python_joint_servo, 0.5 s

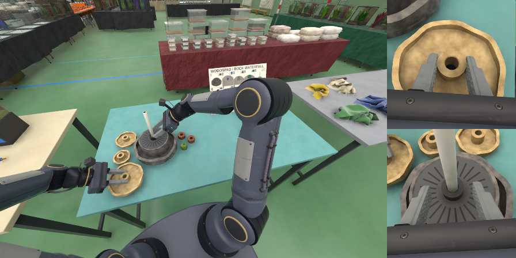R joints -19 29 -14 97 46 49 80, 510 -16 135, 18 75 -64, 97 -23 0, 54. L joints 17 22 -4 115 34 60 47, 377 171 41, -1 -76 -64, -100 1 0, 35. Torso joints 393. Base. Head -21 47. Camera 46 -29 607, 63 -25 -73, -37 -93 0
right.servo_j([-0.332, 0.498, -0.236, 1.691, 0.805, 0.862, 1.395])
right.gripper.move(0.054)
left.servo_j([0.298, 0.377, -0.065, 2.010, 0.594, 1.046, 0.825])
left.gripper.move(0.035)
torso.move(0.393)
base.move(0.000, 0.000, 0.000)
head.move(-0.375, 0.820)

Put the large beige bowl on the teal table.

right.servo_j([-0.320, 0.576, -0.197, 1.704, 0.865, 0.781, 1.329])
left.servo_j([0.313, 0.413, -0.066, 2.015, 0.605, 1.019, 0.785])
left.gripper.move(0.027)
